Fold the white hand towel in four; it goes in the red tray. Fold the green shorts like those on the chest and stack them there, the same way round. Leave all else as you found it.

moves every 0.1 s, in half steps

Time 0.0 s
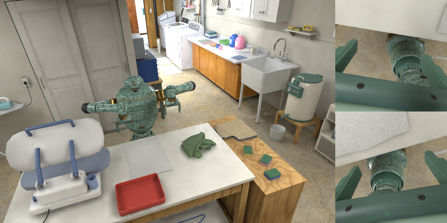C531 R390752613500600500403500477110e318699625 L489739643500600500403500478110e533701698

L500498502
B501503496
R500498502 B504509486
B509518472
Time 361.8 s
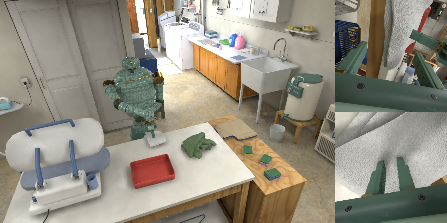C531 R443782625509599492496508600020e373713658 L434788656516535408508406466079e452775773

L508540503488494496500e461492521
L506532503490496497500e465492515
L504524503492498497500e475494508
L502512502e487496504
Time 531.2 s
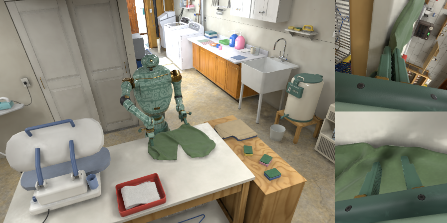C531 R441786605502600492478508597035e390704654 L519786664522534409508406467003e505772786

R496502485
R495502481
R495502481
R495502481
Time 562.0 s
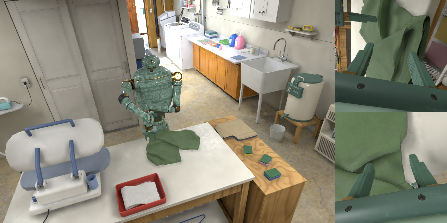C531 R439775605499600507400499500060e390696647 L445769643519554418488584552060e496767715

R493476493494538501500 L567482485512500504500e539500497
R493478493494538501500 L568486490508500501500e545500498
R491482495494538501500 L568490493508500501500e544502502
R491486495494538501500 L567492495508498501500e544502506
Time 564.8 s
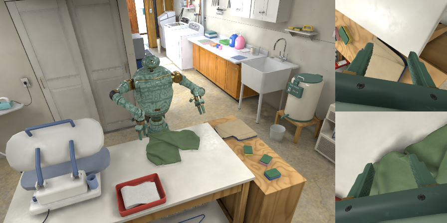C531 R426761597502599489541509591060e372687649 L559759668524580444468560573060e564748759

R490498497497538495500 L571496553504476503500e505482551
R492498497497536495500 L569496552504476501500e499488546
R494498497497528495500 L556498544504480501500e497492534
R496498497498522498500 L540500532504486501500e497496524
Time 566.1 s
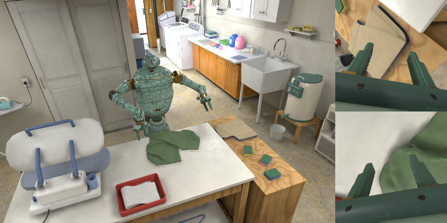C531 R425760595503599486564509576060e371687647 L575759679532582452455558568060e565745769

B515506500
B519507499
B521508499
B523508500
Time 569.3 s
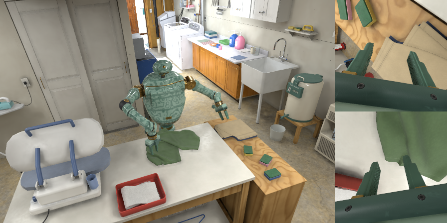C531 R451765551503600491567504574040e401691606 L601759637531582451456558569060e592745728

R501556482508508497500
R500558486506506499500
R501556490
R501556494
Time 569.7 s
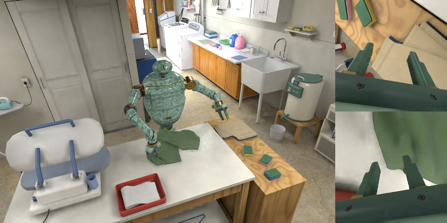C531 R451777548504600497571500571040e408700605 L601759637531582452456558569060e592745728

R499546496
R498532498
R500516500
hold
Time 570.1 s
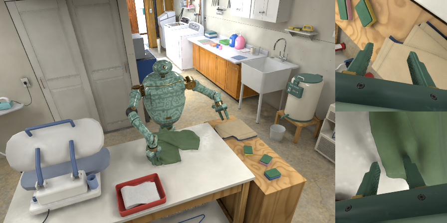C531 R451785547504600496571500571040e410706605 L601759636531582451456558569060e592745728

hold
hold
R500500500502500498500
R500502500503500496500
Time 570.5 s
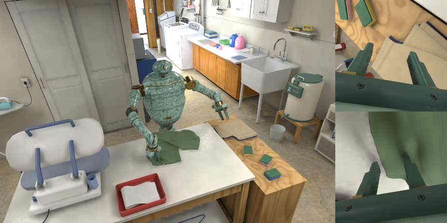C531 R451785547504600497571499571040e410706605 L601759637531582451456558569060e592745728

R500504500505500495500
R498504500505498495500
R500504502505498495500
R500502502505500497500
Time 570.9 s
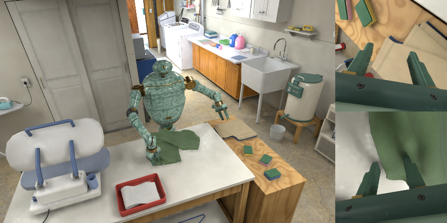C531 R451786547508600501570494571040e411708605 L601759637531582451456558569060e592745728

hold
R500500500
hold
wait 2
R500502500
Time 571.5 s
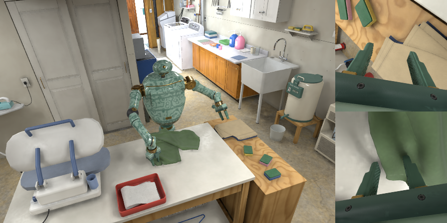C531 R451786547508600502570493571040e412708605 L601759637531582451456558569060e592745728

R500504500
R500504500
R500506500
hold
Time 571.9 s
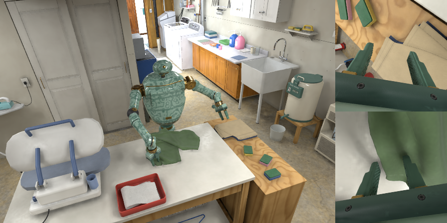C531 R452786547509600502570493571040e412709605 L601759637531582451456558569060e592745728

R500504502
hold
hold
hold
R500504500500500500490
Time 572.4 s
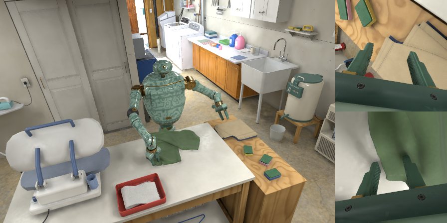C531 R452786547508600502570493571040e412708605 L601759637531582451456558569060e592745728

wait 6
R498506500
hold
R498504500
hold
hold
R498506500498500500500
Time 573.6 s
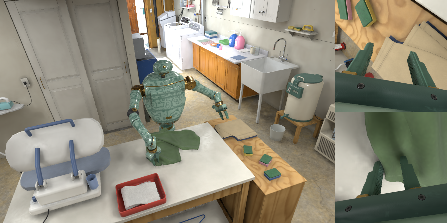C531 R452786547509600502570492571030e412709605 L601759637531582451456558569060e592745728

hold
R498504500
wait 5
R498506500
hold
hold
hold
R498504500
hold
hold
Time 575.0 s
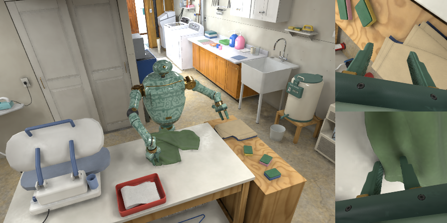C531 R452786547509600502570492571030e411709605 L601759637531582451456558569060e592745728

R498506500
hold
R498504500500500502497
R498504500500500502490
R498506500500500500505
R498506500498500500509
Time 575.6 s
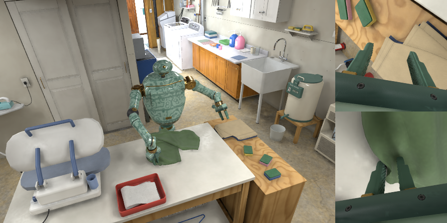C531 R452786547509600502570492571026e412709605 L601759637531582451456558569060e592745728

hold
hold
hold
hold
hold
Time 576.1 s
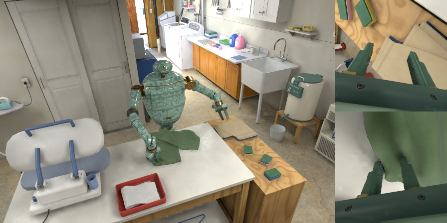C531 R452786547509600501570493571030e411708605 L601759637531582451456558569060e592745728

R498504500500500502490
hold
R498506500
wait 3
R498506500500500500490
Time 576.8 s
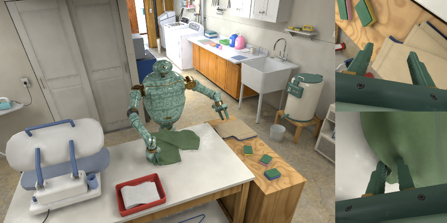C531 R452786547509600502570493571020e412708605 L601759637531582451456558569060e592745728

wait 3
R498504500
hold
hold
R498506500498500502495
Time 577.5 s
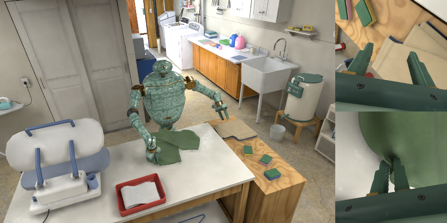C531 R452786547509600502570492571010e412708605 L601759637531582451456558569060e592745728

R498506500498500502495
R496504499500500500500
hold
R498506500
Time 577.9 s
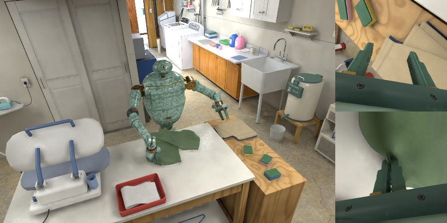C531 R452786547509600502570492571004e411708605 L601759637531582451456558569060e592745728

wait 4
R498504500
hold
hold
hold
R498506500
hold
hold
R498504500
hold
R498506500
hold
R498504500
hold
hold
R498506500
hold
R498504500
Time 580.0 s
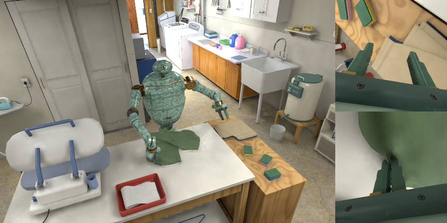C531 R452786547509600502570492571004e412709605 L601759637531582451456558569060e592745728

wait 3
R498506500
hold
hold
R498504500
hold
R498506500
hold
hold
R498504500
hold
R498506500
hold
R498504500
hold
hold
R498506500
hold
hold
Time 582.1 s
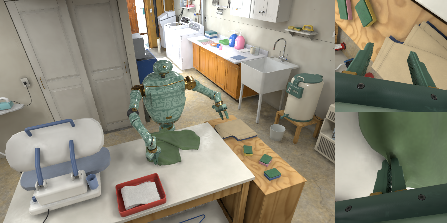C531 R452786547509600502570492571004e412709605 L601759637531582451456558569060e592745728

R498504500
hold
hold
R498506500
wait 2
R496500497497502504500
R495492495493502505500
R492484489491502507500
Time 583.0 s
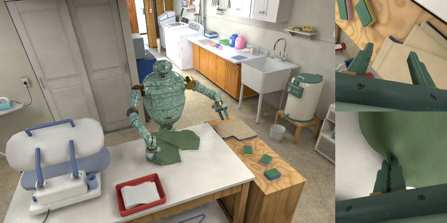C531 R451785547507600500571495571003e411707605 L601759637531582451456558569060e592745728

R490478484489502508500
R487478480484504510500
R483486475484504512500
R482490473484502512500
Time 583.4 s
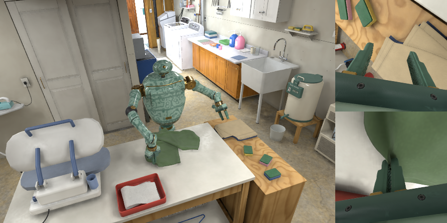C531 R448782543500599490572507569003e410704605 L601759637531582451456558569060e592745728

R482492471484502510500
R480494473486502510500
R480496473489502508500
R485498478491502507500
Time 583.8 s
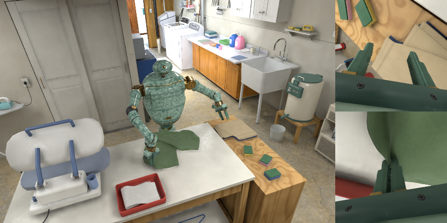C531 R444780537493598480572519566003e411703605 L601759637531582451456558569060e592745728

R488500484493500505500
R493498493495500503500
R496498497
hold
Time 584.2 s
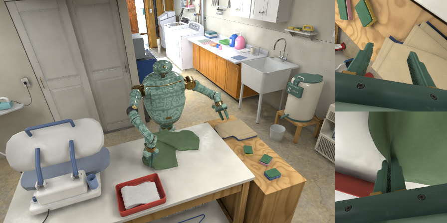C531 R443780534490597477572523565003e412703605 L601759637531582451456558569060e592745728

hold
hold
hold
Re494512501
Re488526502
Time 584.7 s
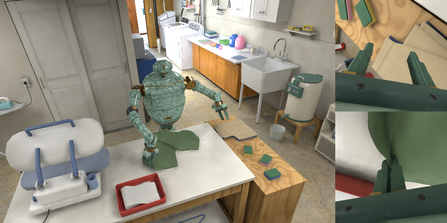C531 R443780534490597477572523565003e411704605 L601759637531582451456558569060e592745728

R500500500e487532504
Re491534505
Re493534505
Re493534507
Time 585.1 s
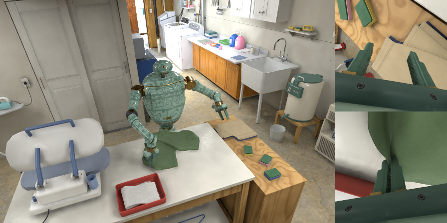C531 R443780534490597478572522565003e409711606 L601759637531582451456558569060e592745728

Re495534507
Re499534508
R500498500e503534510
R498500500500500500500e505526507
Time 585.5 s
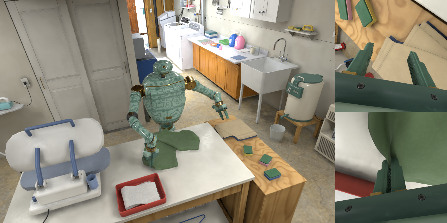C531 R443780534490597478572522566003e409718607 L601759636531582451456558569060e592745728

R496504497502500498500e505508505
R495508495505500495500
R491510493507500493500
R491512491509500491500
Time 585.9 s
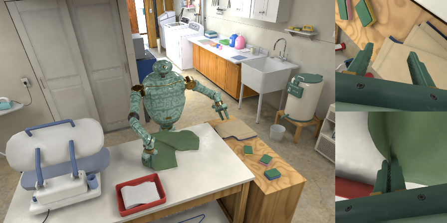C531 R441783533495598482573516566003e411720608 L601759637531582451456558569060e592745728

R491512491511498492500
R491510493509498491500
R493508495507500493500
R494506499505500497500
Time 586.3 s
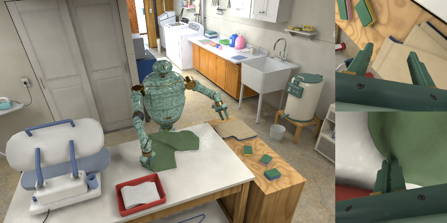C531 R440785532501599489573507568003e421717607 L601759637531582451456558569060e592745728

hold
hold
hold
hold
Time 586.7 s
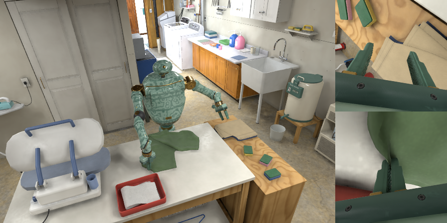C531 R440785532501599489573507568003e423717607 L601759637531582451456558569060e592745728

R498500500500500500540
R498500500500500500540
R500498500500500500521
hold
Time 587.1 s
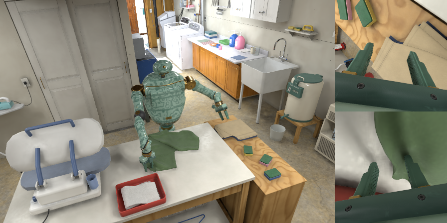C531 R440785532501599489573507568045e425716607 L601759636531582451456558569060e592745728

hold
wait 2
R498482498500500500515e518486499 L491500493502502500490
R497460493e501480494 L480500483504506501500
R501440496e451482487 L464502469508510503500
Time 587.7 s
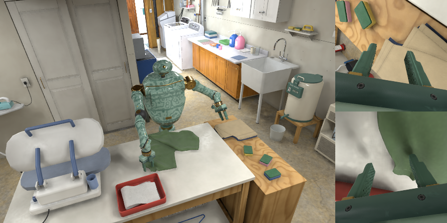C531 R440781531501599489573507568060e426714607 L599759635530582452457557570050e593743726

R503432508502502498500e423484487 L450504456512514504500
R519440535506504499500e420488495 L446502454514514502500
R536450558506504499500 L450502456512514502500
R546462573508504499500 L457502462510512503500
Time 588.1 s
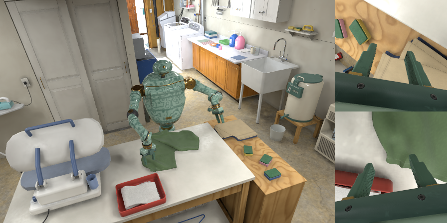C531 R444768537501600491574505567060e409712606 L589760625524587457463549579050e598739712

R548472577508506499500 L460500466508512503500e492510442
R550478578508506499500 L464500469506510503500e487514448
R550482578508504499500 L466502471506510501500e487510452
R551484578508504501500 L469502473508510501500e488506454
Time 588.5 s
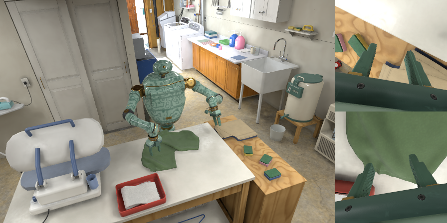C531 R454763553501600496577502564060e402711607 L581761618520590461469544584050e596740700

R551486578506504501500 L469500473508508503500
R553490578506504499500 L468502471508508503500
R554494576 L464502471508510503500
R556496575502502498500 L462502468510512503500
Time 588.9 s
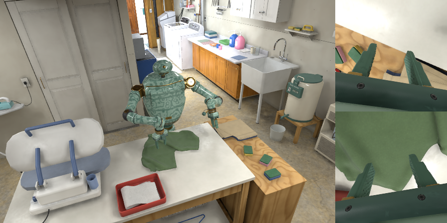C531 R463761567500600499578500562060e403712607 L575761613516592465473539588050e594741690

R558496575 L460502466512512504500
R558498573500502500500 L461504464513512506500
R559500571498502500500e531502498 L463504462515514508500
R559502571496502499500 L463504462517514508500
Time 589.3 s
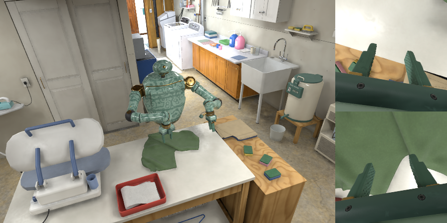C531 R477761584500600498579501561060e408714606 L566763604508596474481527594050e589740677

R559502569494502499500 L465504465517514508500e468492441
R559502567494502499500e545494498 L465504465519514509500e466492443
R559502567494500499500e549484499 L463504464519514509500e466484443
R559502567494500499500e552490501 L462504466517514508500e471474447
